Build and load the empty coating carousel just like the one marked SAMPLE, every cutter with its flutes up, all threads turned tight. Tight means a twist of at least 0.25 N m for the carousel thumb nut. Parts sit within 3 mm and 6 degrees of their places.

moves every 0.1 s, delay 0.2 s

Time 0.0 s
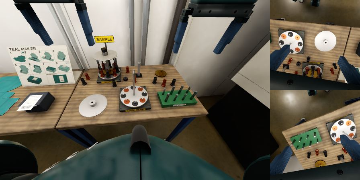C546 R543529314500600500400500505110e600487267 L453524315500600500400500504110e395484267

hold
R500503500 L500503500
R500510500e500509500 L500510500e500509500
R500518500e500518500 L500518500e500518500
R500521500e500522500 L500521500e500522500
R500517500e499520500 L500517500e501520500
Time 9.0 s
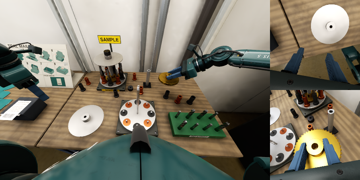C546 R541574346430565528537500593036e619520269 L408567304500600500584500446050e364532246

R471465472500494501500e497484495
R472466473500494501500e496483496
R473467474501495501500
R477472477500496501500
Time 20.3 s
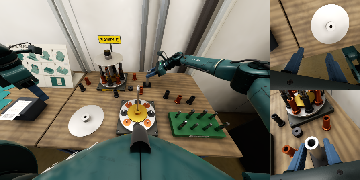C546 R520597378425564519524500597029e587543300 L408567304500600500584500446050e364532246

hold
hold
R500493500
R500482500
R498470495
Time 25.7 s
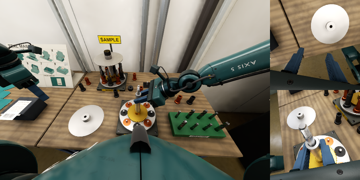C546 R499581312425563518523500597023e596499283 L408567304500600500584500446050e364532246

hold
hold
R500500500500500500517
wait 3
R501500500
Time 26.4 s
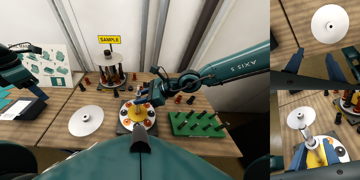C546 R499581312425563518523500597040e596499283 L408567304500600500584500446050e364532246

R508494498
R517485496
R523476498
R523471502
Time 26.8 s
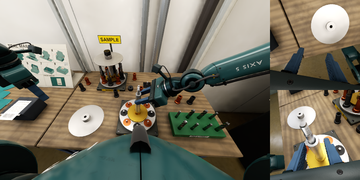C546 R502578311425563518523500597040e602501279 L408567304500600500584500446050e364532246

R522486516500500499500
R522508532500501498500
R516523542497504491500
R508529545494508482500e466487532
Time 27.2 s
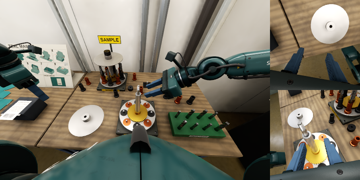C546 R513572318426564519524499597040e614511272 L408567304500600500584500446050e364532246

R499530545492512475500e447478540
R494530544490514472500e436483543
R492529543488514472500e428493541
R490528541487514472500e425507538
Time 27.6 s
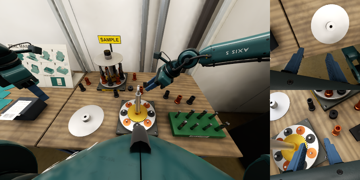C546 R514585338455587519539501592040e594505288 L408567304500600500584500446050e364532246

R489528536488512475500e431524534
R490528531489511479500
R493524522492508486500
R494519512496504492500e474528510
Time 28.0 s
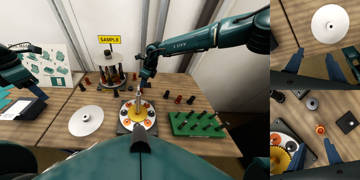C546 R510598354493600504556501583040e564514303 L408567304500600500584500446050e364532246

R497512505499502496500
R499505502
hold
R500500500500500500500
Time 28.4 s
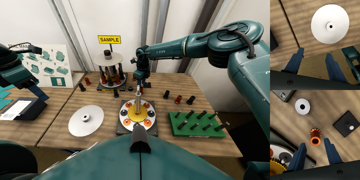C546 R509603357500600500559500581040e557522306 L408567304500600500584500446050e364532246

hold
R500501500
R500508500
R501517500
R501520500
R500517500
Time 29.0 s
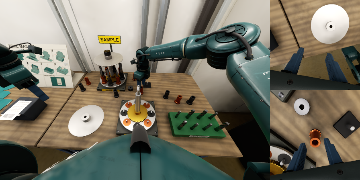C546 R509607357500600500559500581040e556524306 L408567304500600500584500446050e364532246

R500514500
R500512500
R500507500
hold
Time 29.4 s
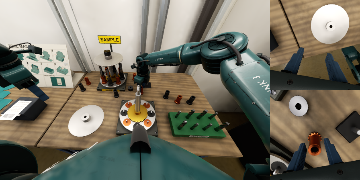C546 R509614357500600500559500581040e555528307 L408567304500600500584500446050e364532246

hold
R500500500500500500460
hold
hold
hold
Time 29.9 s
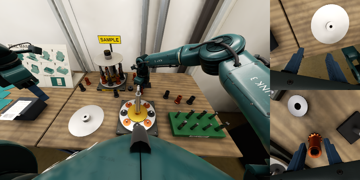C546 R509614357500600500559500581031e555528307 L408567304500600500584500446050e364532246

hold
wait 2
R500491499
R498480497
R493471489
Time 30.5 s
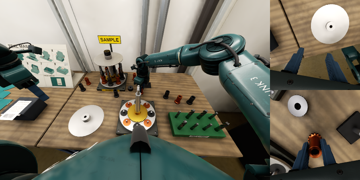C546 R509614357500600500559500581026e556528307 L408567304500600500584500446050e364532246

R487468479
R481471471
R477478466
R476484463
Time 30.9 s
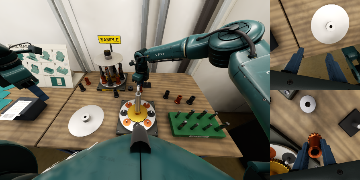C546 R505602350500600500559500581026e557517304 L408567304500600500584500446050e364532246

R476488462
R477492464e485484494
R479496468
R485502477
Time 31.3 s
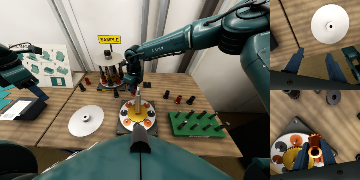C546 R494595334500600500559500581026e553508301 L408567304500600500584500446050e364532246

R491507487
R496506495
R499503498
hold
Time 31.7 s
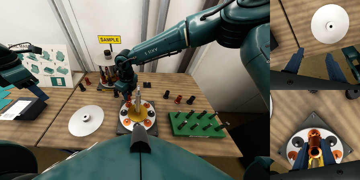C546 R488597325500600500559500581026e550507301 L408567304500600500584500446050e364532246

hold
hold
R501500500
R503501499
R502502499
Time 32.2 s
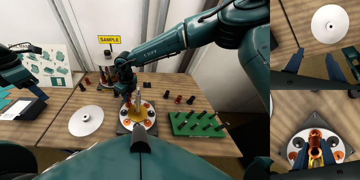C546 R488597325500600500559500581026e550507301 L408567304500600500584500446050e364532246

R501503499
R500504500
R500505500
R500504500
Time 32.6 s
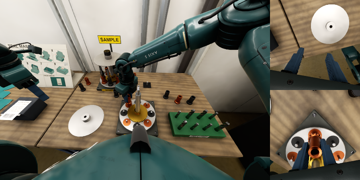C546 R489599325500600500559500581026e550508301 L408567304500600500584500446050e364532246

R500504500
R500504500
R500504500
R500504500
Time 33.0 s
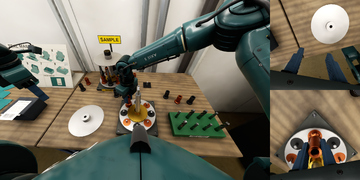C546 R489601325500600500559500581026e550509302 L408567304500600500584500446050e364532246

R500504500
R500504500
R500504500
R500503500
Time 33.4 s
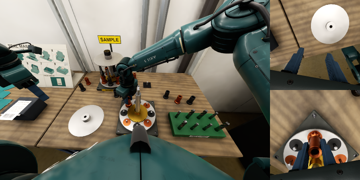C546 R489603325500600500559500581026e549510302 L408567304500600500584500446050e364532246

hold
hold
R500501500501500500514
hold
hold
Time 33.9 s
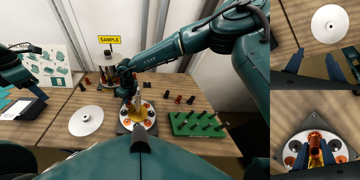C546 R489604325500600500559500581026e549511302 L408567304500600500584500446050e364532246

hold
R500495499
R500483500
R501472502
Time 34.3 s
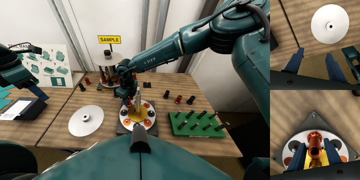C546 R489604325500600501559499581040e549510302 L408567304500600500584500446050e364532246

R505465505
R511467512499502499500
R521481524499503499500
R530496531500503500500
